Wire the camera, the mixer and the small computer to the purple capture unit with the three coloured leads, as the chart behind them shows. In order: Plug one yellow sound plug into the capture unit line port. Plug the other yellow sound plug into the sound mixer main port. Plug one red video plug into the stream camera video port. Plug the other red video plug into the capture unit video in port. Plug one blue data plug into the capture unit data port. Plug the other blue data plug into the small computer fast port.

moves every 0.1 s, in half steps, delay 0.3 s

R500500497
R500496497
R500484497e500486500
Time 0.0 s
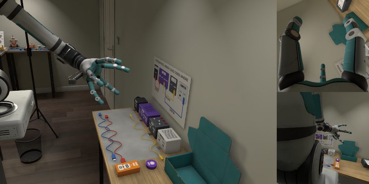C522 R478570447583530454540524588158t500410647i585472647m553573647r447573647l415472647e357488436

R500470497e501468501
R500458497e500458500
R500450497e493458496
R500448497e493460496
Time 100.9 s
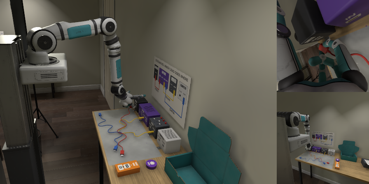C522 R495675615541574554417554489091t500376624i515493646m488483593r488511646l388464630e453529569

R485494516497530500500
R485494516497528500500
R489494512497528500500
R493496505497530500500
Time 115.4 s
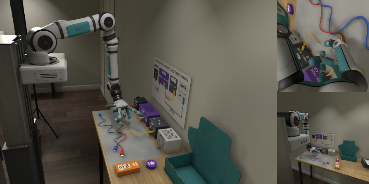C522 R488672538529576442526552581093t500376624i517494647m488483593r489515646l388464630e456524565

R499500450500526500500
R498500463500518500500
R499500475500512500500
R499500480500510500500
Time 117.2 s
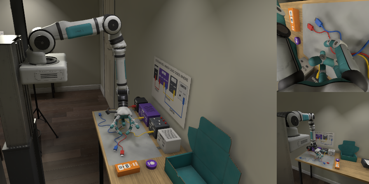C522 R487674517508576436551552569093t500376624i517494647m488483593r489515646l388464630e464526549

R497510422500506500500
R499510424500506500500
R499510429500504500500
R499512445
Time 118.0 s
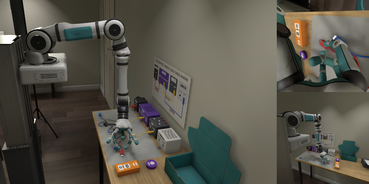C522 R487679490503577436554552566093t500376624i517494647m488483593r489515646l388464630e471530528

R500514497
R499508499
Ri500502500r502501501
Ri502504500r503503501
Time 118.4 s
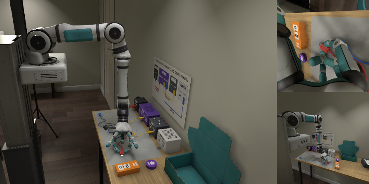C522 R487682488503577436555552565093t500376624i517493647m488483593r488514646l388464630e472533527

Ri502506501r504504502
Ri494507500r508496500
Ri487507494r511489493
Ri488507493r510490492
hold
Rr511493493
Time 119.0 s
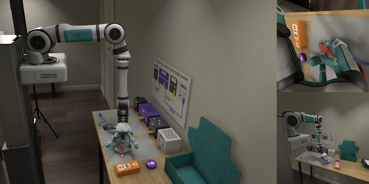C522 R487682488504576436555552565092t500376624i516493648m488483593r489513648l388464630e472533527

Ri491509494
hold
hold
hold
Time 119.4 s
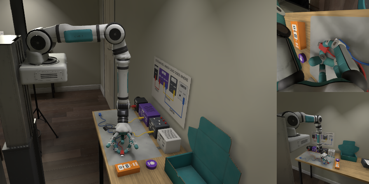C522 R487683488504576436555552565091t500376624i515493647m488483593r489511646l388464630e472534527

hold
R499482499
R499464499
R499462499
R497472497
R497484497
hold
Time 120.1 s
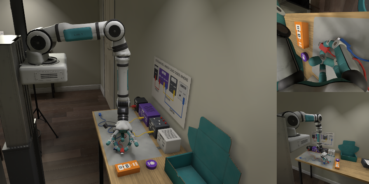C522 R487677488504577436555552566091t500376624i516494647m488483593r490512647l388464630e471528527

hold
hold
Ri486505493r510488492
Ri485506492r511487491
hold
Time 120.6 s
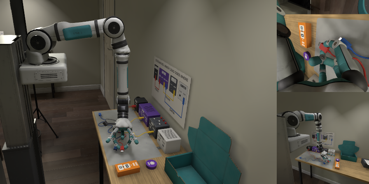C522 R487675488504577436555552565091t500376624i516494647m488483593r490512647l388464630e471526526

Rr511489491
hold
hold
Rr512491492
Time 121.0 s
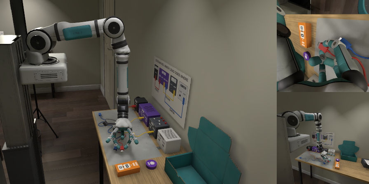C522 R487675488504577436555552565090t500376624i515492647m488483593r489510646l388464630e471526526

hold
hold
R499498516501492499500
R500498535501482499500
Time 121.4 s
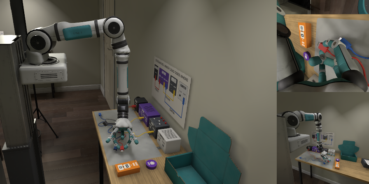C522 R487675488504577436555552565090t500376624i515492647m488483593r489510646l388464630e471526526

R500498554500474500500
R500498565501468501500
R501498571501464501500
R502496569500462500500
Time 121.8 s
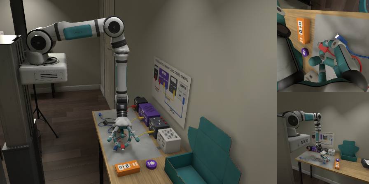C522 R488675495511577437546552572090t500376624i515492647m488483593r489510646l388464630e470526533

R502496569500462500500
R501498571501462501500
R501498571501462501500
R502498569501464499500
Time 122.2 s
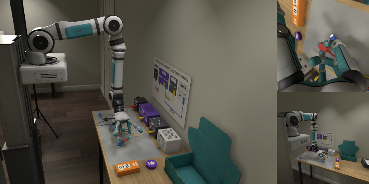C522 R489675511528577442524552582090t500376624i515492647m488483593r489510646l388464630e466525545

R503498568501464499500
R502496569501462501500
R502496569501462501500
R503498568503462500500
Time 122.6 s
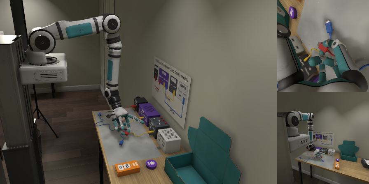C522 R490675527543577453500552585090t500376624i515492647m488483593r489510646l388464630e461525556

R503498568503462500500
R503496568501462501500
R503496568500464500500
R502498569500464500500
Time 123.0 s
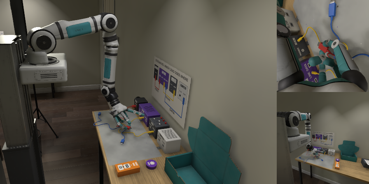C522 R492674546555578469472551581090t500376624i515492647m488483593r489510646l388464630e457524563

R502498569501462501500
R503496568503462500500
R503496568503462500500
R503498568501462501500
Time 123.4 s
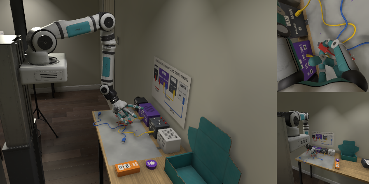C522 R493674560560578483453552572090t500376624i515492647m488483593r490510646l388464630e453523568

R503498568501462501500
R503496568503462500500
R505496566503464500500
R507498561501468501500
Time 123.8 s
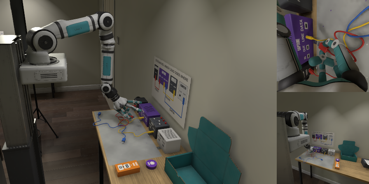C522 R495674576562578502434551555090t500376624i515492647m488483593r490510646l388464630e451523570

R512500546501476501500
R516502530501484501500
R515504516500492500500
R513502506
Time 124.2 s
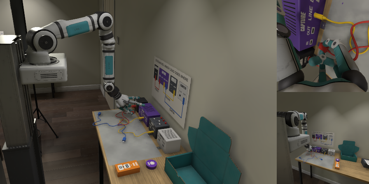C522 R497674590560579516423550539090t500376624i515492647m488483593r490510646l388464630e450523571

R509500502
R507500501503500500500
R506500500
hold
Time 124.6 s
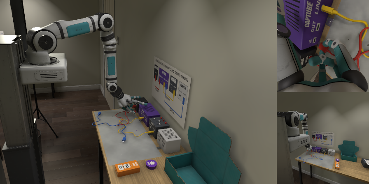C522 R500675593559579518421550536090t500376624i515492647m488483593r490510646l388464630e451525571

R500498497
hold
hold
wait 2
R507498501499500499500
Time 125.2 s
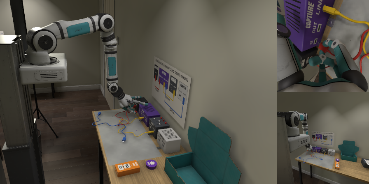C522 R501675593559579519421550536090t500376624i515492647m488483593r490510646l388464630e452525570

R513498504497502497500
R513498504
R510498501
R506500500
hold
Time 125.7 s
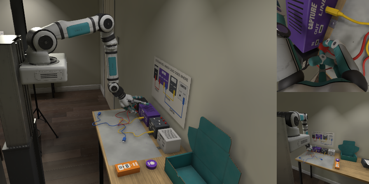C522 R503675594560578518422551536090t500376624i515492647m488483593r490510646l388464630e451526571

R501498499
R503494497
R504494498501500499500
R507498501
